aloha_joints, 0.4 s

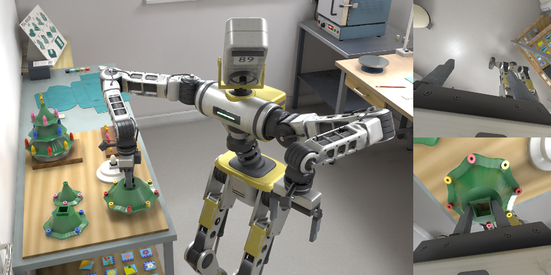R joints 97 59 -105 123 -92 80 109, 363 -224 929, 0 0 -100, -71 -70 0, 40. L joints -3 116 9 102 116 -91 14, 359 435 1105, 0 0 -100, 0 -100 0, 110. Torso joints 417. Base. Camera 1221 917 1942, -64 -58 -51, -67 74 0
[-0.044, 2.019, 0.161, 1.772, 2.031, -1.583, 0.252, 1.00, 1.699, 1.038, -1.841, 2.147, -1.602, 1.402, 1.897, 0.36, 0.417, 0.000, 0.000, 0.000]

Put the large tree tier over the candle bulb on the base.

[-0.042, 2.017, 0.159, 1.773, 2.030, -1.583, 0.252, 1.00, 1.802, 1.325, -1.771, 2.232, -1.511, 1.556, 1.611, 0.00, 0.418, 0.000, 0.000, 0.000]
